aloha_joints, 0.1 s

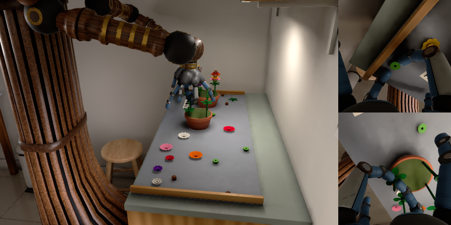R joints 3 77 -101 96 -105 81 -20, 523 185 952, 0 0 -100, 43 -90 0, 8, tips 0 -14 162, 121 0 175, 0 13 162, -121 0 175. L joints 91 81 -122 109 -111 64 19, 455 562 856, 0 0 -100, 99 -12 0, 31, tips 0 26 163, 146 0 157, 0 -25 163, -146 0 157. Torso joints 447. Base. Camera 631 -1174 1511, -15 90 -41, 99 15 -3
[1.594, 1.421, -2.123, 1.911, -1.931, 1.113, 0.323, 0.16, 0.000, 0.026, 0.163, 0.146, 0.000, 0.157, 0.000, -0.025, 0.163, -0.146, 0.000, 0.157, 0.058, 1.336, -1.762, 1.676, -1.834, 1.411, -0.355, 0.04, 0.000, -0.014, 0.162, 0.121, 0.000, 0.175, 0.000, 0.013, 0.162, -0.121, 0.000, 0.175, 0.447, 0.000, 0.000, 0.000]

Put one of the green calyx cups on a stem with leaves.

[1.593, 1.418, -2.124, 1.908, -1.933, 1.112, 0.324, 0.11, 0.000, 0.021, 0.163, 0.146, 0.000, 0.157, 0.000, -0.020, 0.163, -0.146, 0.000, 0.157, 0.058, 1.335, -1.763, 1.675, -1.834, 1.410, -0.355, 0.03, 0.000, -0.014, 0.161, 0.121, 0.000, 0.174, 0.000, 0.012, 0.162, -0.121, 0.000, 0.175, 0.447, 0.000, 0.000, 0.000]
